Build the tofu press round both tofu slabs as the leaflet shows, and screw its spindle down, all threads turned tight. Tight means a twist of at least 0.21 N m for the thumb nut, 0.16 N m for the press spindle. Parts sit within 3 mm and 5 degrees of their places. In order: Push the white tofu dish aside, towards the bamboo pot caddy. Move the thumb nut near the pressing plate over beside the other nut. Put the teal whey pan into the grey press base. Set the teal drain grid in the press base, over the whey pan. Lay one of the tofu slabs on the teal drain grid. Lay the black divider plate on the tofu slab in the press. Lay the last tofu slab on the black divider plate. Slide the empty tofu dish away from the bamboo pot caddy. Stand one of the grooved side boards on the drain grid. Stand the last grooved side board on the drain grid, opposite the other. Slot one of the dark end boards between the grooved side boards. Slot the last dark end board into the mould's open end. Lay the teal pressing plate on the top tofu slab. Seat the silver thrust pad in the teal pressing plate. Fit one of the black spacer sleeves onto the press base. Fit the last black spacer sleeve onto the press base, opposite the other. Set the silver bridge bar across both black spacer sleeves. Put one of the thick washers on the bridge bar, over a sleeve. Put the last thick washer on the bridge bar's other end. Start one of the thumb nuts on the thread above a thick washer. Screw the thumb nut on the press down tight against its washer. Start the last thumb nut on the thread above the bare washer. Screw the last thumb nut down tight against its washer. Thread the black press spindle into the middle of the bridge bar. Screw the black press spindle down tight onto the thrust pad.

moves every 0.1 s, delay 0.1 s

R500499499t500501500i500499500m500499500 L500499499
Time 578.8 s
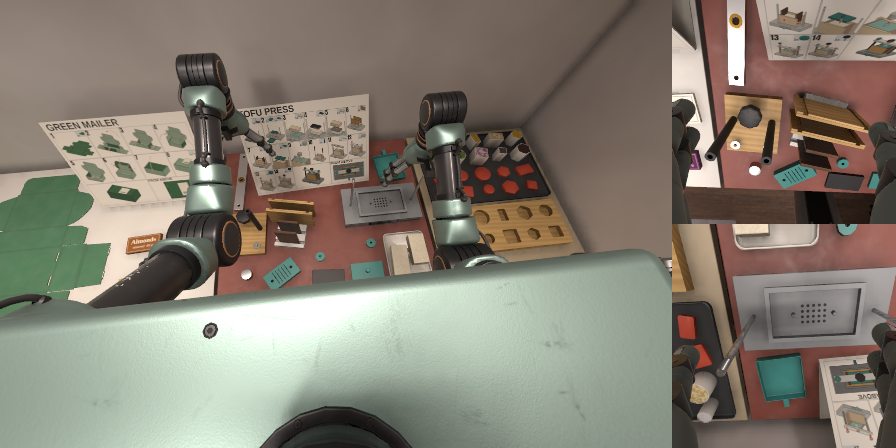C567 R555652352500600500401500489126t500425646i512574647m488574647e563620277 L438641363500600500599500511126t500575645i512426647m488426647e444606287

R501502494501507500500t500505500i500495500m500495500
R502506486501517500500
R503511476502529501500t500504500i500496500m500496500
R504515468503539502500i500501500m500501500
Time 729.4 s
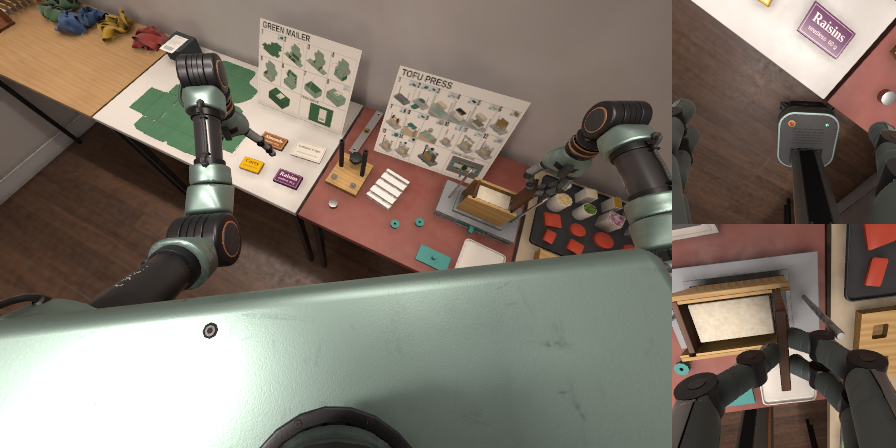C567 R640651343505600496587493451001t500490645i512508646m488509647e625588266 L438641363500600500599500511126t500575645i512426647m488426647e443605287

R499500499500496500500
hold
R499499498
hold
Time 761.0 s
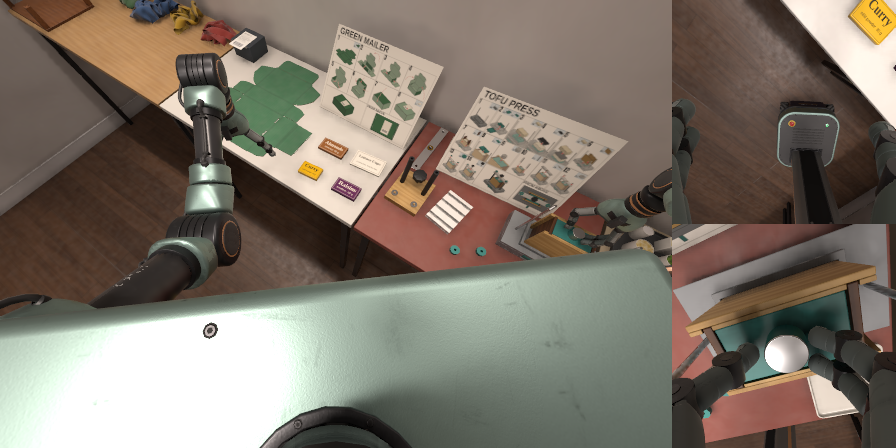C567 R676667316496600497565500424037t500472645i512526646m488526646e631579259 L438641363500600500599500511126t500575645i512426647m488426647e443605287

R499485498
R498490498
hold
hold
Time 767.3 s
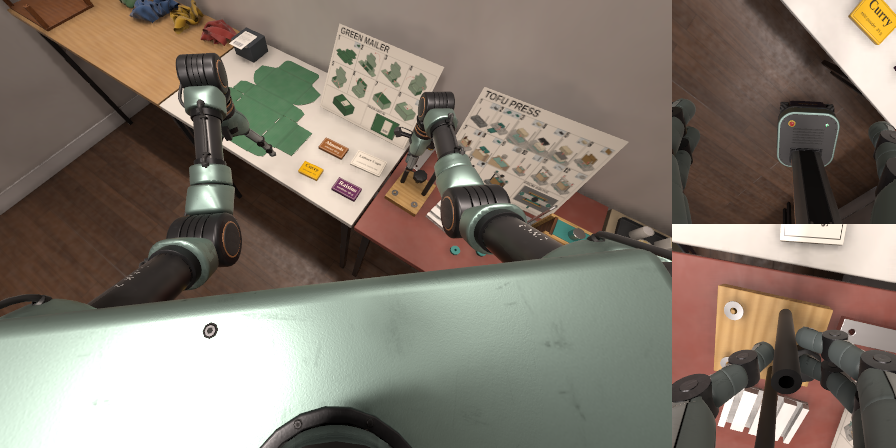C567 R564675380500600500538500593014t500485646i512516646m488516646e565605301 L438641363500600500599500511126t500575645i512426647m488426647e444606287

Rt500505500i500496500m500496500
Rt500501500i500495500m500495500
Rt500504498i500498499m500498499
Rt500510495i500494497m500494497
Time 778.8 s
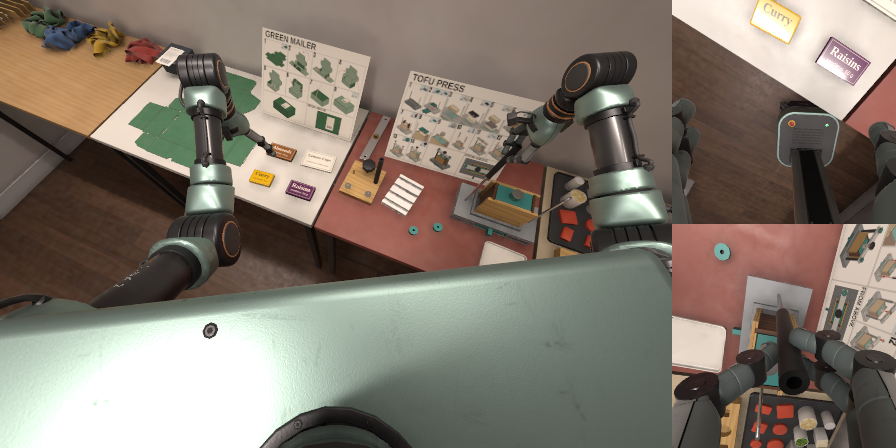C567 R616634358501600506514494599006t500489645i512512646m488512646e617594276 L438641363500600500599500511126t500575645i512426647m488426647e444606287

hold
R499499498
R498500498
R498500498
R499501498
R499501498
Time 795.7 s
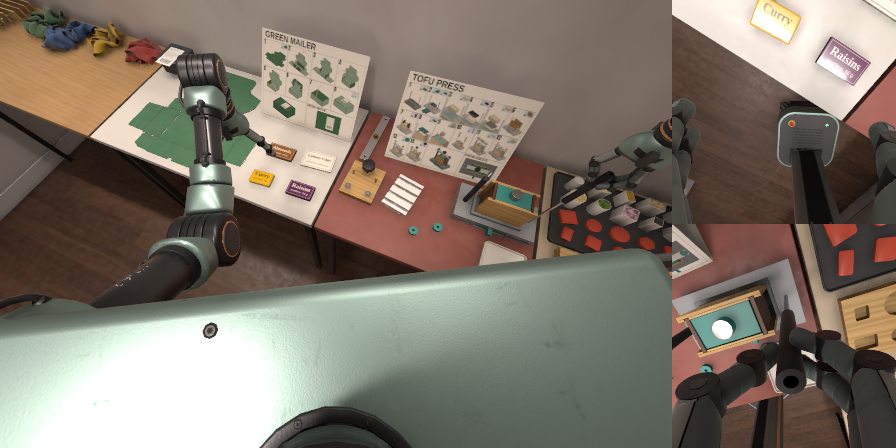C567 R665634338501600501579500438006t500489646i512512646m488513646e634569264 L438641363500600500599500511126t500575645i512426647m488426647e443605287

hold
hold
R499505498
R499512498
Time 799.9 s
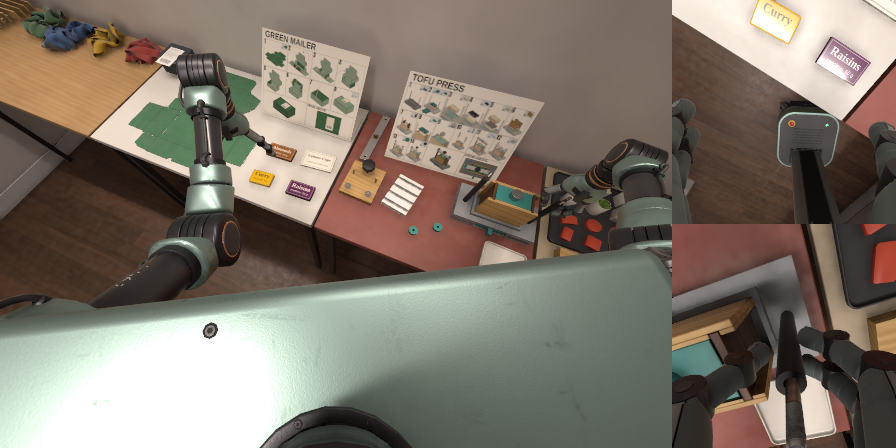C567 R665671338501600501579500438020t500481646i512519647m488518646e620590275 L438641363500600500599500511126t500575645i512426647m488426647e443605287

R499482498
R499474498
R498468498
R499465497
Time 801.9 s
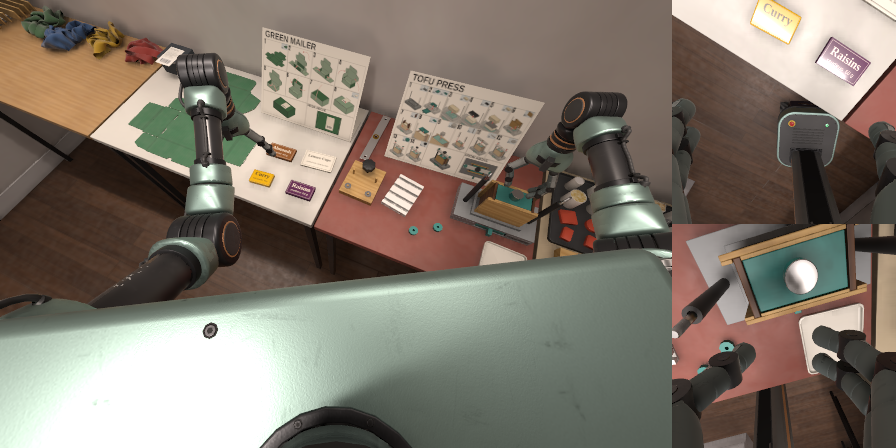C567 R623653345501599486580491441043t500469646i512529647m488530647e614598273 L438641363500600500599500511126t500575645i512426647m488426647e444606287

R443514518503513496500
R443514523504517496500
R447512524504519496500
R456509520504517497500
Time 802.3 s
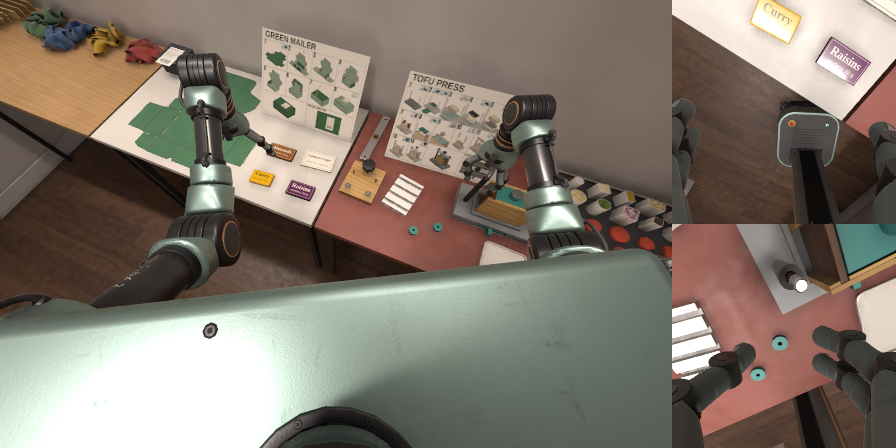C567 R600659355504599490563490423043t500469646i512529647m488530647e596609281 L438641363500600500599500511126t500575645i512426647m488426647e444605287

R469506514503512498500
R484503506502506499500
R495500501
hold
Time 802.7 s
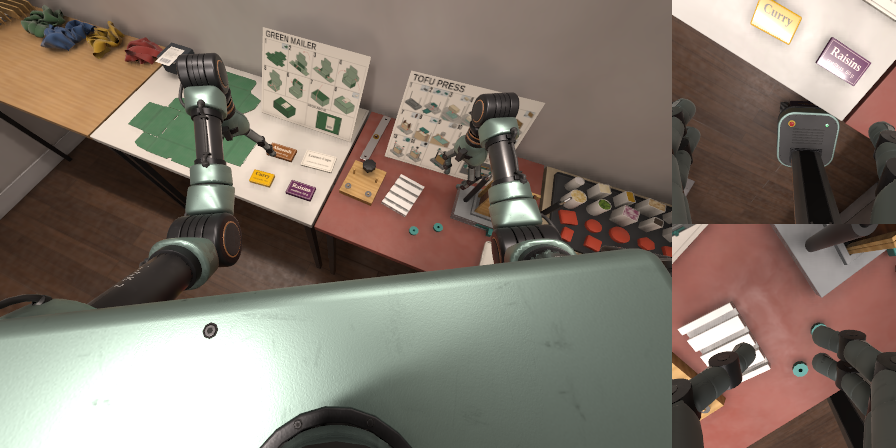C567 R592661359505600493554491416043t500469646i512529647m488530647e588611283 L438641363500600500599500511126t500575645i512426647m488426647e444606287

hold
hold
hold
B501498503
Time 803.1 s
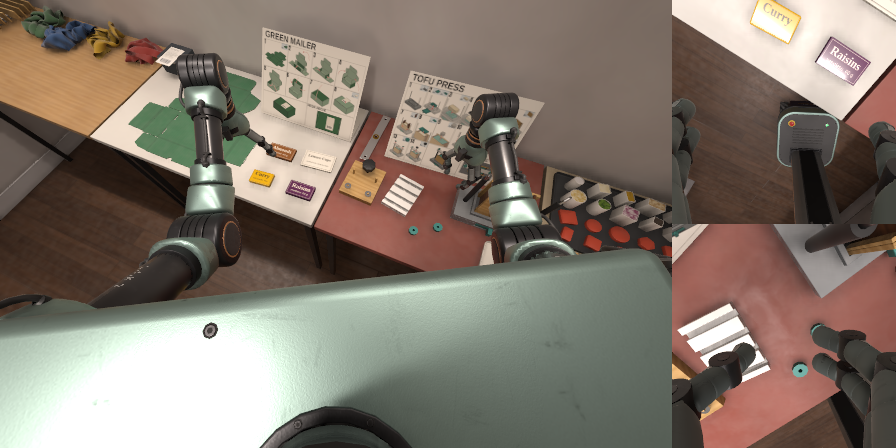C567 R592661359505600493554491416043t500469646i512529647m488530647e588611283 L438641363500600500599500511126t500575645i512426647m488426647e444606287

B506493513
B513485527
B519477540
B524471551
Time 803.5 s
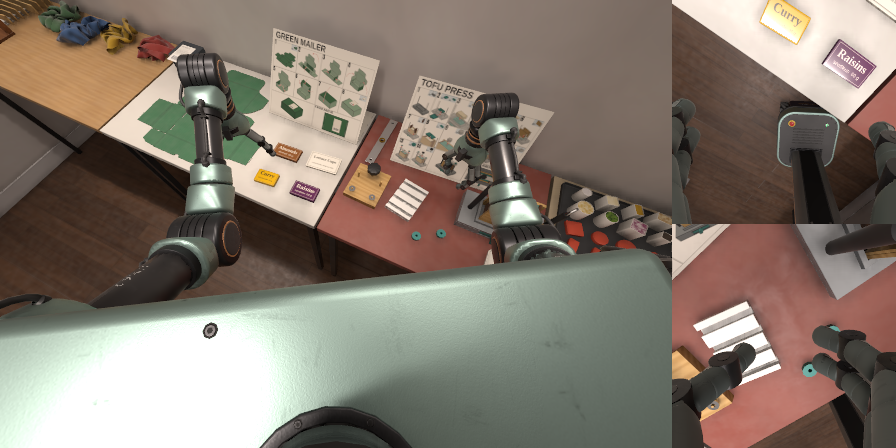C566 R592661360505600493554491416043t500469646i512529647m488530647e589611286 L439641364500600500599500511126t500575645i512426647m488426647e445605289

B529467560
B533463569
B535461573
B536459575
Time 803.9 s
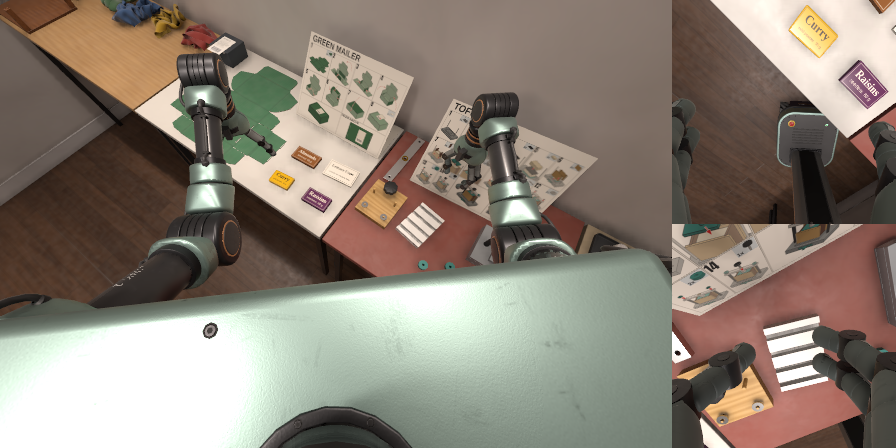C567 R592661359505600493554491416043t500469646i512529647m488530647e588611284 L438641364500600500599500511126t500575645i512426647m488426647e444605288

B535461571
B532464567
B528468560
B524472552
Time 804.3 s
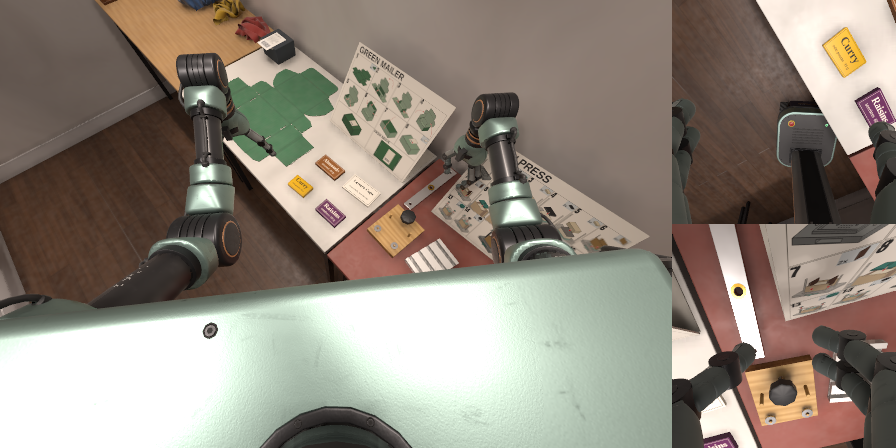C567 R591662359505600493554491416043t500469646i512529647m488530647e587611283 L438641363500600500599500511126t500575645i512426647m488426647e443606286

B519479539
B512486526
B505494511
hold
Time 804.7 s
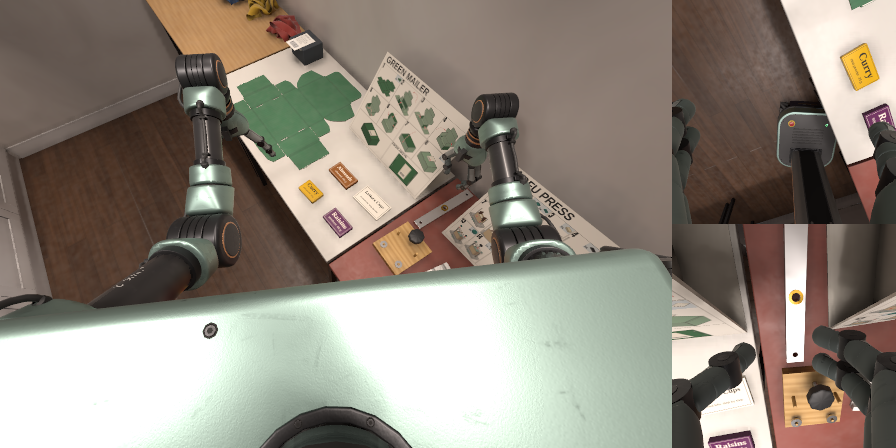C567 R591662358505600492554491417043t500469646i512529647m488530647e588611282 L438641362500600500599500511126t500575645i512426647m488426647e443606285

hold
hold
hold
hold
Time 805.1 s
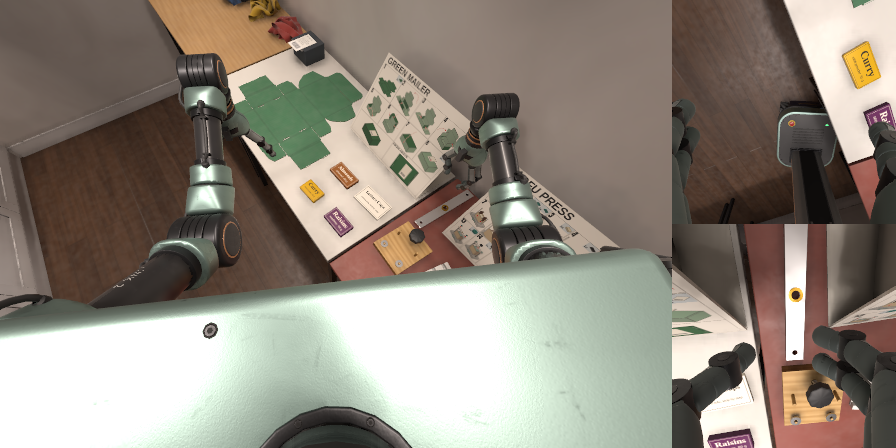C566 R592661359505600493554491416043t500469646i512529647m488530647e589611284 L438641363500600500599500511126t500575645i512426647m488426647e444606288

hold
hold
hold
hold
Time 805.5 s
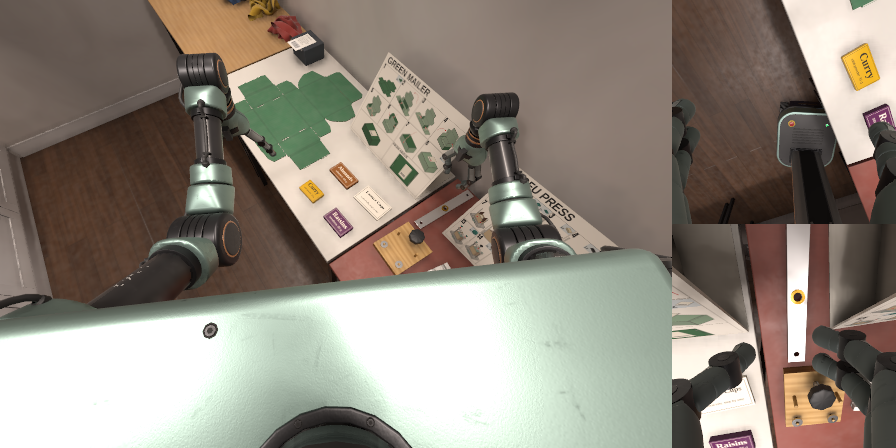C567 R592661359505600493554491416043t500469646i512529647m488530647e588611283 L438641363500600500599500511126t500575645i512426647m488426647e444606287

R505505492499501500500
R510514489
R512527492500499498500
R509538497501497497500
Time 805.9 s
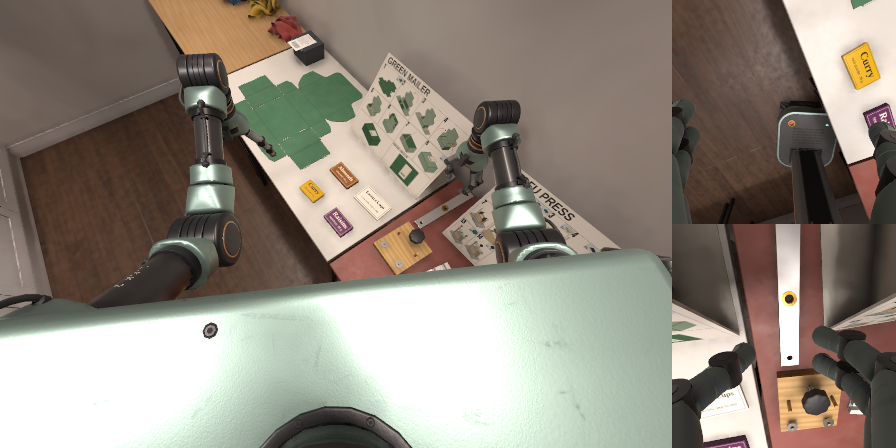C567 R596668356506599492554490417043t500469646i512529647m488530647e590612281 L438641363500600500599500511126t500575645i512426647m488426647e444606287

R504543499501498498500
R501543500501500499500
R499535500500502500500
R500526499500504501500
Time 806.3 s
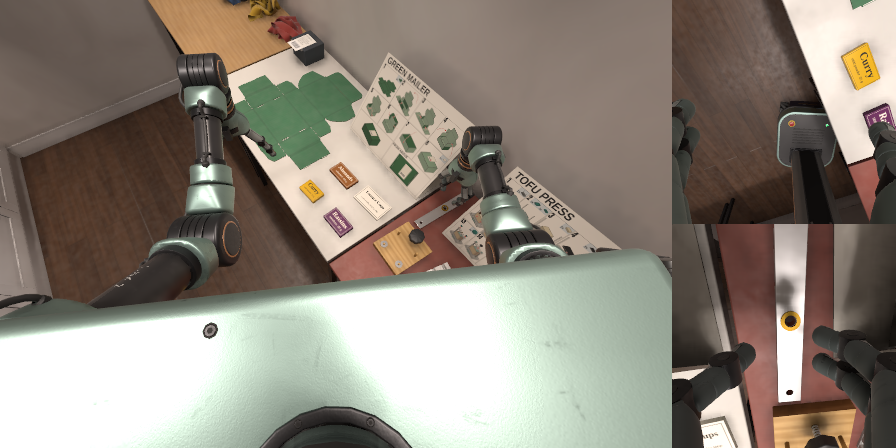C567 R597686356507599492554489417043t500469646i512529647m488530647e585613283 L438641363500600500599500511126t500575645i512426647m488426647e444606287

R501514498500504501500
R501506498500502501500
R500502498
hold
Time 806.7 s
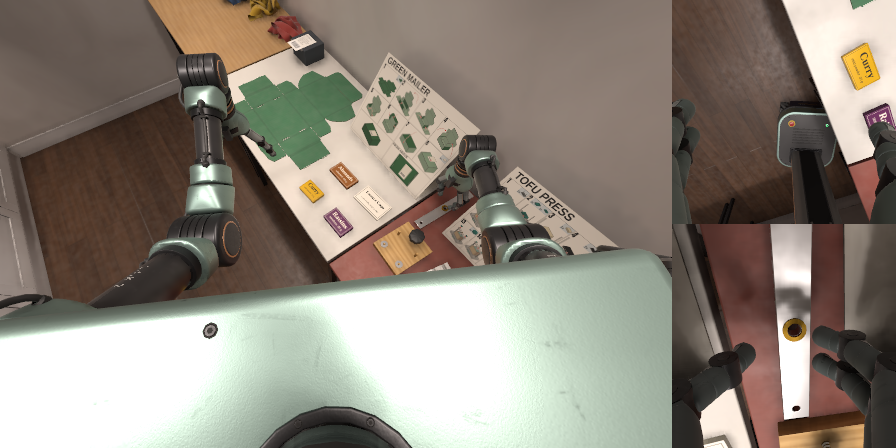C567 R597691356505599491551490415043t500469646i512529647m488530647e584612284 L438641363500600500599500511126t500575645i512426647m488426647e444606287

hold
hold
hold
R502501496
R504505493
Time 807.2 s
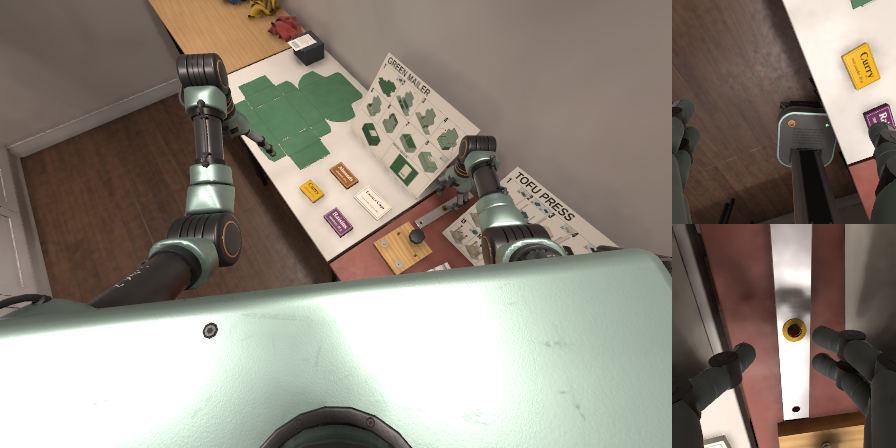C567 R598692356506599491551490415043t500469646i512529647m488530647e585612284 L438641363500600500599500511126t500575645i512426647m488426647e444606287

R504511492
R503515492
R501516495500501500500
R500516498
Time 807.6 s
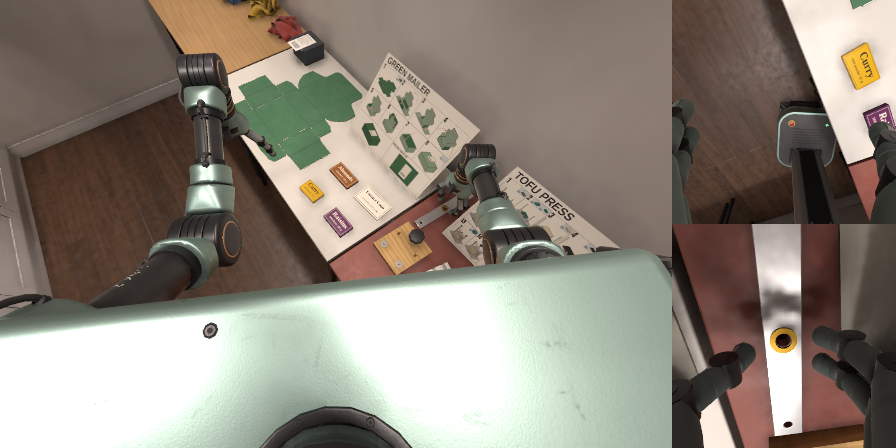C567 R599698353505599491551490415043t500469646i512529647m488530647e584613284 L438641363500600500599500511126t500575645i512426647m488426647e444606287

R499512499500500500500
R499508499
hold
hold
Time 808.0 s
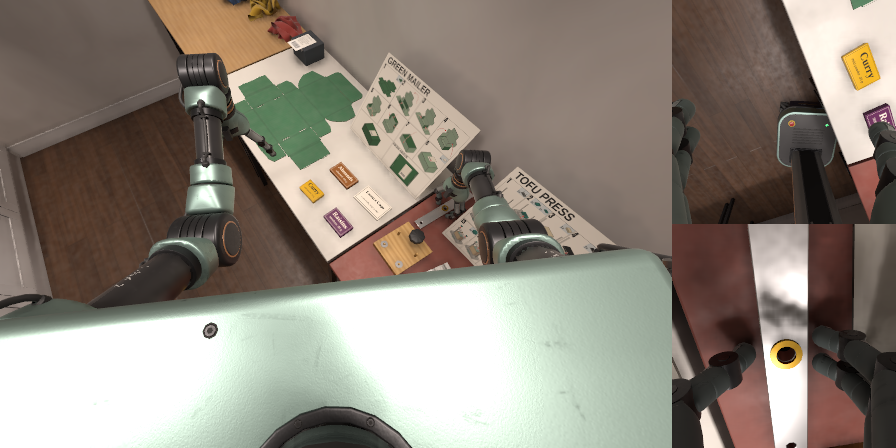C567 R599702353505599491551490415043t500470645i512529647m488530647e583612287 L438641363500600500599500511126t500575645i512426647m488426647e444606287

hold
Rt500505500i500494500m500495500
Rt500505500
Ri500494500m500495500
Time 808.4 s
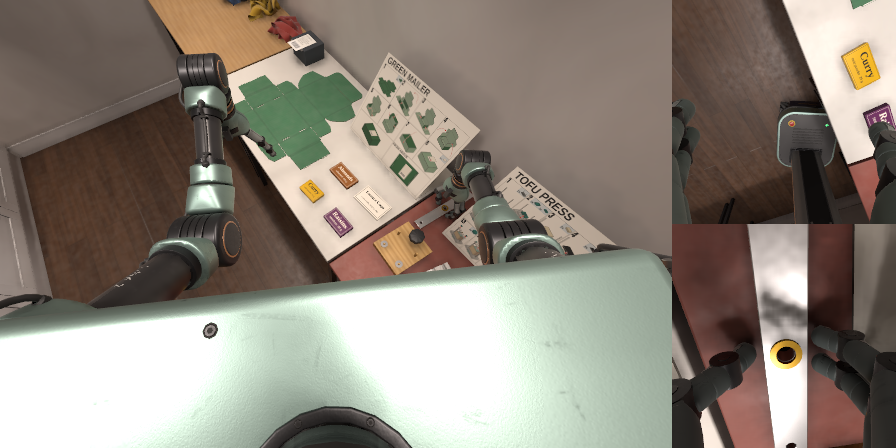C567 R599702353505599491551490415037t500473645i512526647m488527647e583612287 L438641363500600500599500511126t500575645i512426647m488426647e444606287

Rt500505500i500494500m500495500
Rt500505500i500499499m500495500
Rm500499500
Rt500506498i500493498m500494498
Rt500519492i500482494m500484494
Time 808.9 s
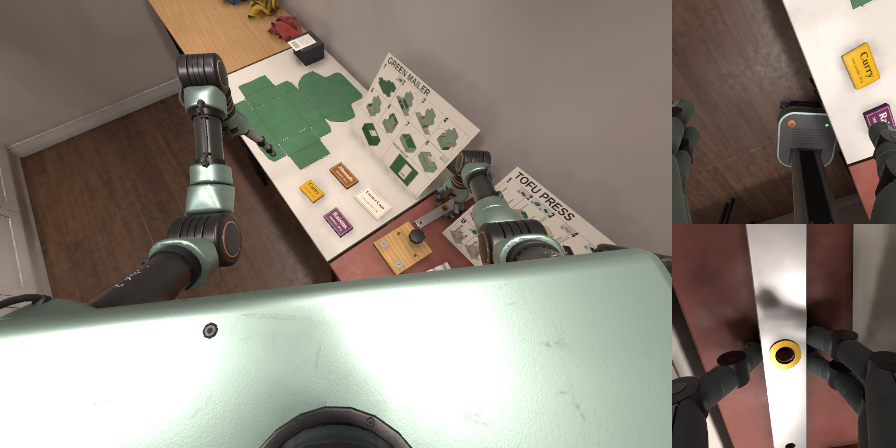C567 R599702353505599491551490415031t500476646i512524647m488524647e583612287 L438641363500600500599500511126t500575645i512426647m488426647e444606287

Rt500530485i500473490m500474490
Rt500532483i500471488m500473489
Rm500473489
hold
Rt500531484
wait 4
R500498499
hold
hold
R499491501
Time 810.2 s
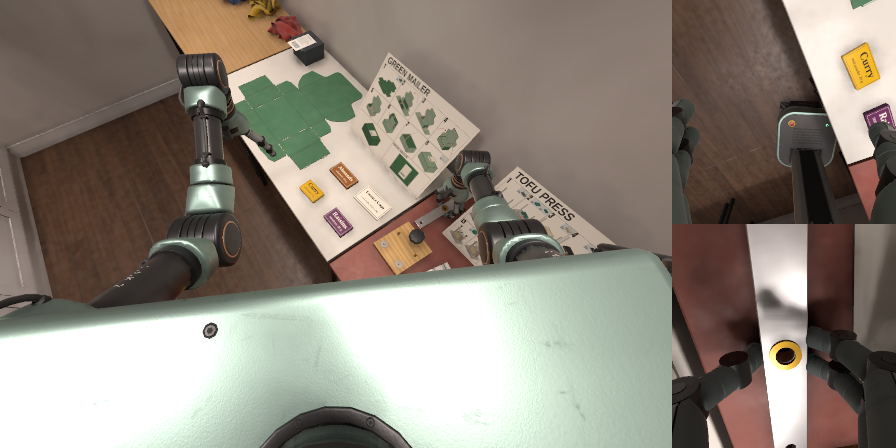C567 R599702353505599491551489415028t500478644i512522646m488523646e583612287 L438641363500600500599500511126t500575645i512426647m488426647e444606287

R497483503
R492471502502496501500
R489461500504491503500
R489451500505487504500
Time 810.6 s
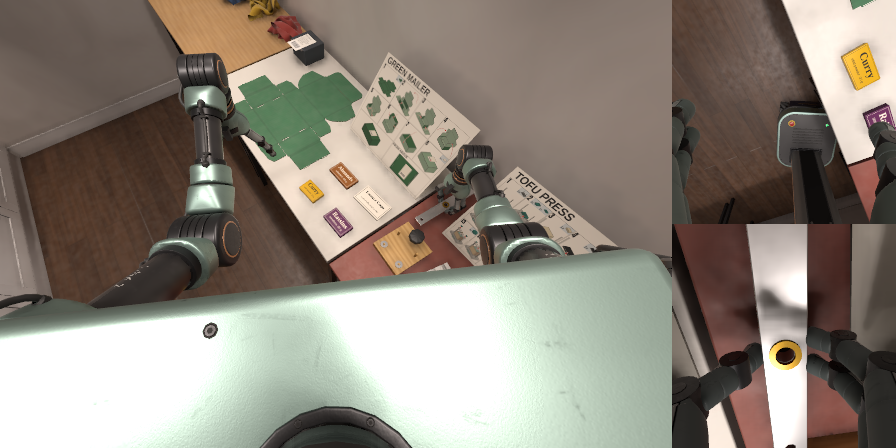C567 R597694354504600493555492417028t500478644i512522646m488523646e585614280 L438641363500600500599500511126t500575645i512426647m488426647e444606286

R492446499505485505500
R497444497504483505500
R503445493503481504500
R508452484502477502500
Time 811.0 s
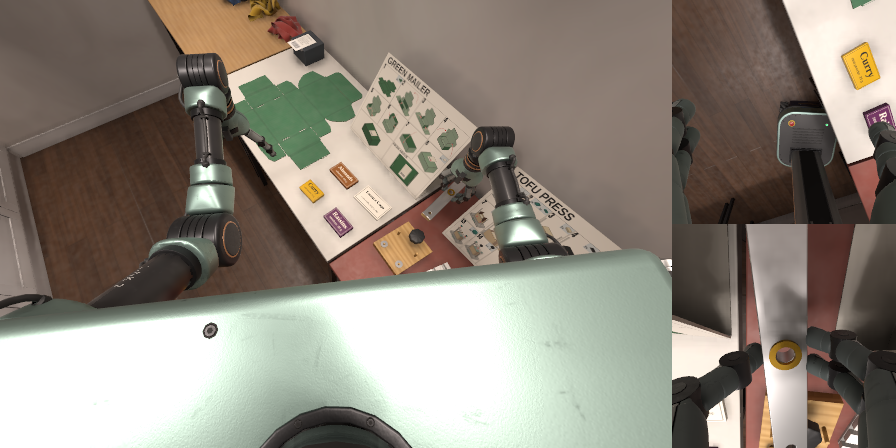C567 R595672354499600501573501432028t500478644i512522646m488523646e596612273 L438641363500600500599500511126t500575645i512426647m488426647e444606287

R510458474501472500500
R507468469501468499500
R501478470501467499500
R492492470500467500500
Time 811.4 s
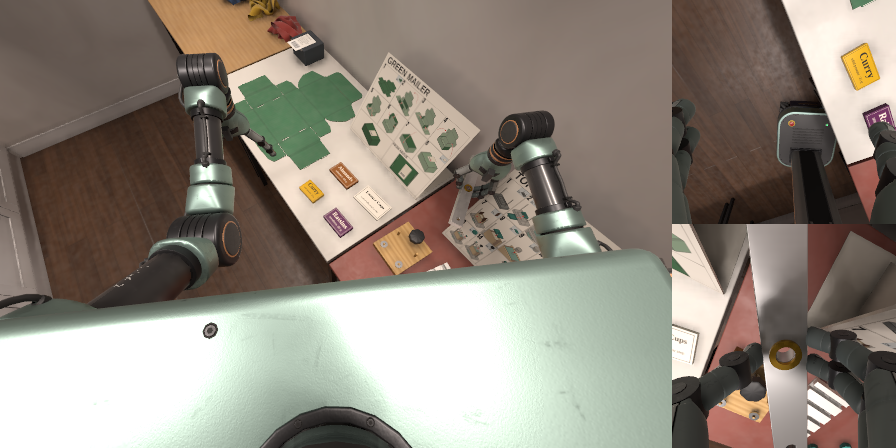C567 R598656344499600502595502469028t500478644i512522646m488523646e611605262 L438641363500600500599500511126t500575645i512426647m488426647e444606287

R486504471500469501500
R483511477500474502500
R484512486501482502500
R490508493500490502500
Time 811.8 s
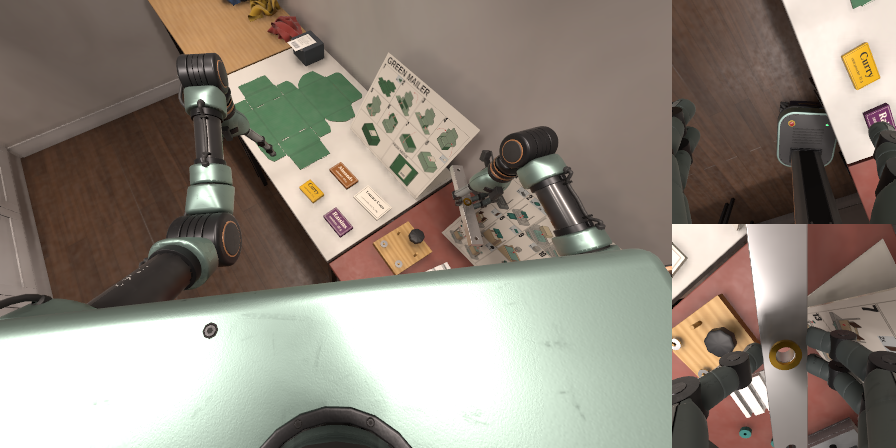C567 R592659334496600502599503510028t500478644i512522646m488523646e613606255 L438641363500600500599500511126t500575645i512426647m488426647e444605287

hold
hold
hold
R499497498
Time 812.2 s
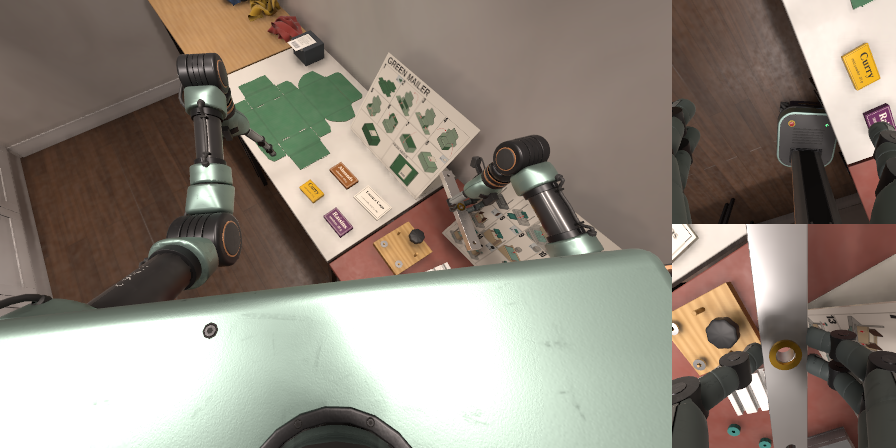C567 R591661333495600501599505516028t500478644i512522646m488523646e612606254 L438641363500600500599500511126t500575645i512426647m488426647e444605287

B499506494
B497516483
B495528470
B494539459
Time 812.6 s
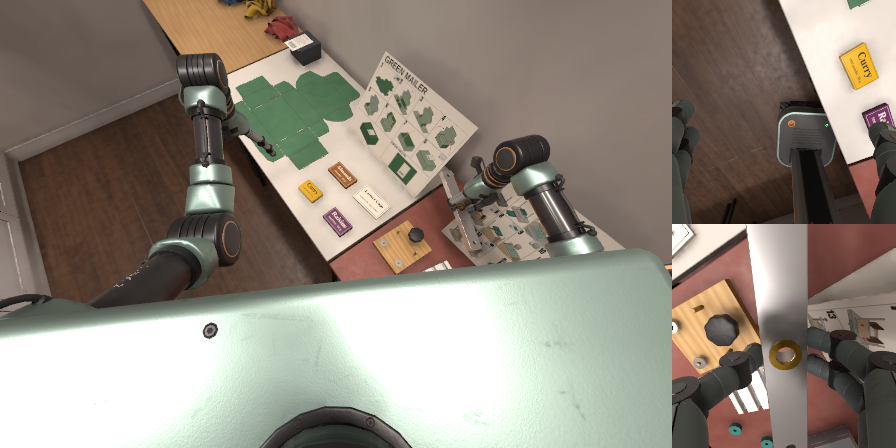C567 R590661332495600501599505516028t500478644i512522646m488523646e609606251 L437641363500600500599500511126t500575645i512426647m488426647e441606286

R495496496501500499500 B493548450
B492555443
B492562435
B492564432
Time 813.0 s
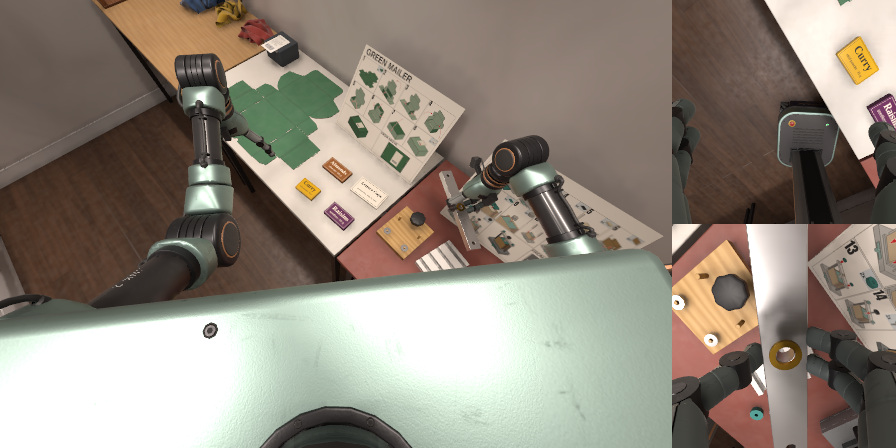C567 R590661333495600502599504516028t500478644i512522646m488523646e609606250 L437641363500600500599500511126t500575645i512426647m488426647e441606288

B492565431
B492564432
B492560436
B492555441
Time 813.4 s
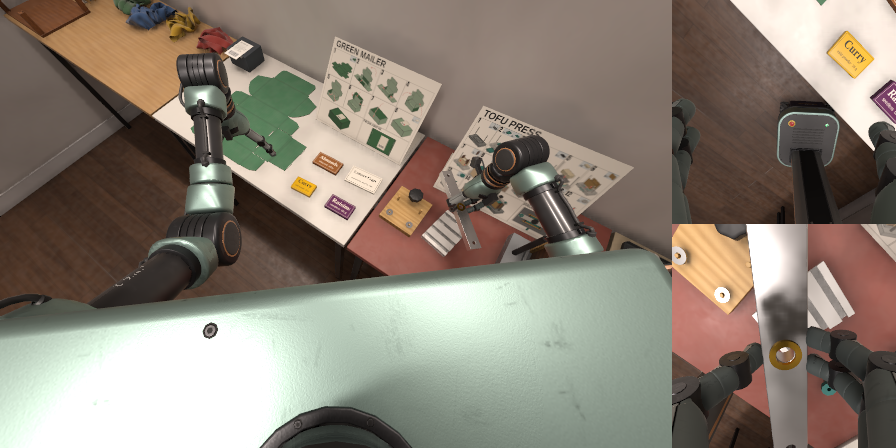C566 R591661333495600502599504516028t500478644i512522646m488523646e610606251 L438641364500600500599500511126t500575645i512426647m488426647e442605288

B493547450
B494539459
B496528470
B498516482
